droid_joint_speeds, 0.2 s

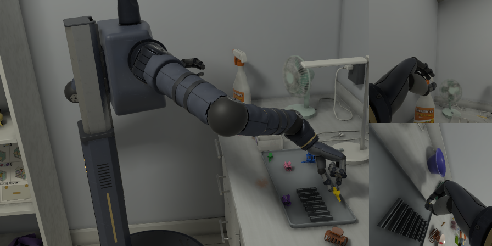R joints 58 73 -85 105 24 -69 56, 500 -492 53, -11 -48 -87, 98 -22 0, 0, tips 16 38 125, 16 55 126, 6 44 67, -10 41 60, -21 41 54. L joints -50 20 8 137 24 27 27, 354 242 231, 89 -43 -13, -32 -40 -86, 15, tips 15 -32 124, 21 -62 125, 4 -62 125, -13 -62 121, -28 -64 109. Torso joints 660. Base. Camera -164 -1438 753, 23 89 -39, 96 -28 -8

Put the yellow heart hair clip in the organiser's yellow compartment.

[0.04, 0.10, 0.06, 0.32, 0.07, -0.03, -0.10, 1.00, 0.000, 0.000, 0.000, 0.000, 0.000, 0.000, 0.000, 0.000, 0.000, 0.000, 0.000, 0.000, 0.000, 0.000, 0.000, -0.01, 0.00, 0.01, 0.00, 0.00, 0.01, 0.01, 0.85, 0.000, 0.000, 0.000, 0.000, 0.000, 0.000, 0.000, 0.000, 0.000, 0.000, 0.000, 0.000, 0.000, 0.000, 0.000, 0.000, 0.000, 0.000, 0.00]
